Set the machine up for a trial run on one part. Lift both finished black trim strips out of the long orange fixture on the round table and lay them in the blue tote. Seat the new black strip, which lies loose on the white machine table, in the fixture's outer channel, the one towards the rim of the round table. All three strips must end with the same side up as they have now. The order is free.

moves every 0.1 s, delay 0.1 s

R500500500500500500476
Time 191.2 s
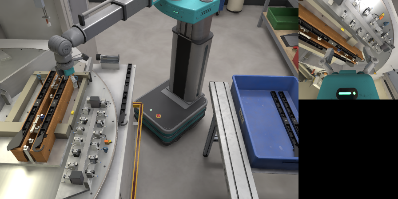C545 R415685462500600501567500426070e429636481

R498500500500498500500
R495500500500495500500
R490500500500492500500
R486500500500489500500
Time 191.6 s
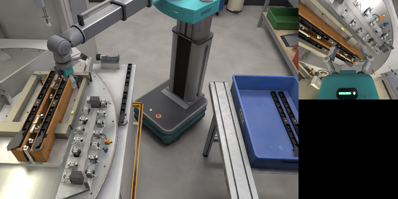C545 R413685462500600501571500429053e428636481

R482500501500486500500
R480500501500483500500
R479500501500482500500
R479500501500482500500
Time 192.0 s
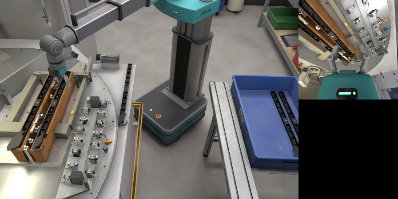C545 R404685462500600501586500450046e419636481

R479500501499483500500
R478500501499483501500
R478500500500482501500
R479500500500482500500
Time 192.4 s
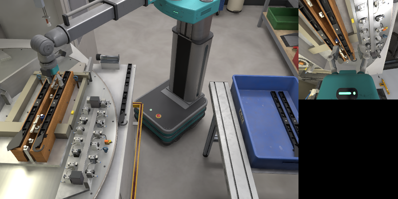C545 R396685462500600500596500471046e413636481

R481500500500485500500
R482500501500488500500
R485500501500491500500
R488500501500494500500
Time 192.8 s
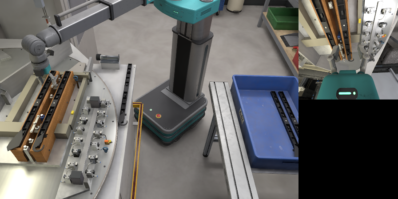C545 R388685462500600500600500492046e405636481

R492500500500497500500
R495500500
hold
R499500501
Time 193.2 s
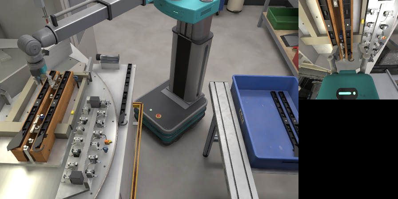C545 R385685462501600500600499496046e401636481

hold
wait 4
R500500504
R500500508
R500500509
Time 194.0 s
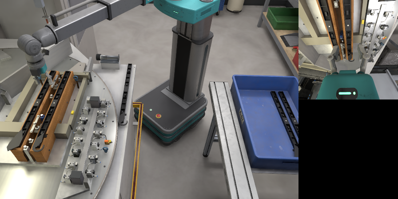C545 R385685464500600500600500496046e401636482

R500500506
hold
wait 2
R500501500
R500506500e501506500
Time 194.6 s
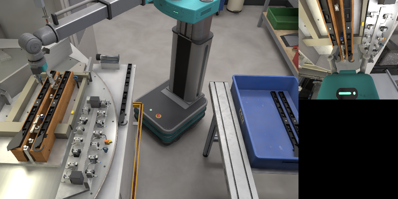C545 R385685465500600500600500496046e401636484

R500513500e501513500
R500520500e501519500
R500525500e501522500
R500530500e501523500
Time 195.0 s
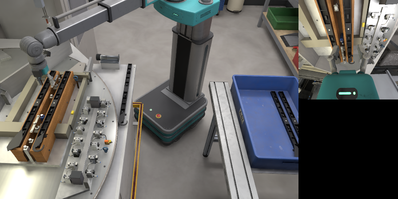C545 R385691465500600500600500496046e401643484

R501530501e501523500
R501528501e501522500
R500529500e501522500
R500529500e500522499
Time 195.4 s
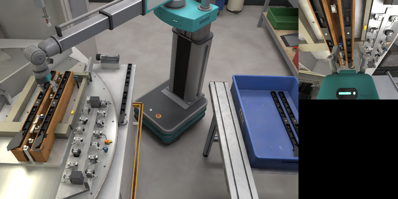C545 R385700466500600500600500496046e401651484

R500529500e501522500
R500528500e501522500
R500528500e501522500
R500528500e501522500
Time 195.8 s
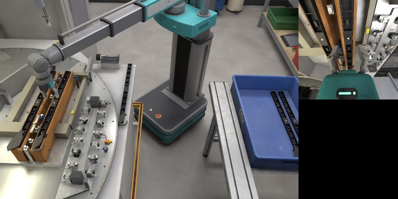C545 R385711465500600500600500496046e401664484

R500526500e501522500
R500520500e501521500
R500512500e501513500
hold
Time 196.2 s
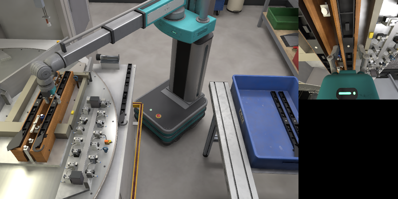C545 R385720465500600500600500496046e401671484

R500499501
hold
hold
hold
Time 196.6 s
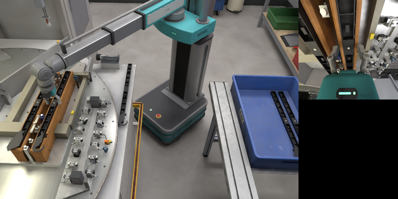C545 R385720465500600500600500496046e401672484

R500500500500501501460
R500500500500501501460
R501500500500500500460
R500500500500500500460
R500500500
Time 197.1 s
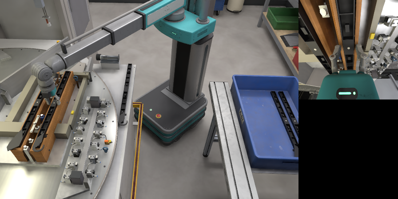C545 R385720465500600500600500495034e401672484

hold
hold
hold
hold
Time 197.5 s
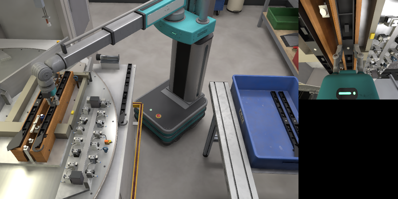C545 R385720465500600500600500495025e401672484

hold
R500498500
R500491500e500491500
R500482500e500483500
R501475501e500478500
